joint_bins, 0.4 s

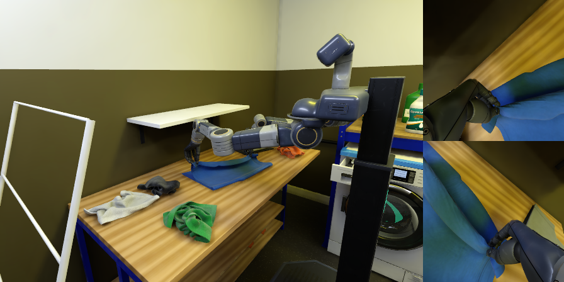R joints 38 67 -79 89 49 -85 51, 539 -160 862, -24 2 -97, 97 -8 -24, 0, tips 16 39 125, 21 53 127, 7 54 126, -13 47 122, -28 49 110. L joints 26 82 -82 52 70 -65 22, 677 184 891, -18 1 -98, -98 10 18, 0, tips 14 -41 125, 22 -54 127, 3 -53 125, -13 -47 121, -28 -49 109. Torso joints 533. Base. Camera -182 1013 1354, 64 -72 -28, -75 -66 -3

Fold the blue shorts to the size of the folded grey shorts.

124 123 125 111 126 140 122 0 128 128 128 128 128 128 128 128 128 128 128 128 128 128 128 108 115 130 87 127 148 109 0 128 128 128 128 128 128 128 128 128 128 128 128 128 128 128 127 128 128 128
